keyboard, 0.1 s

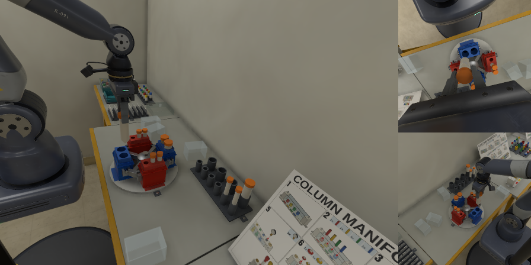R -200 299 558, 1 100 0, -51 1 86, 33. Base. Camera 1363, 7 50 86, 99 -15 0

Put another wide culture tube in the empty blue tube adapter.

> a1 f13 s1 x6
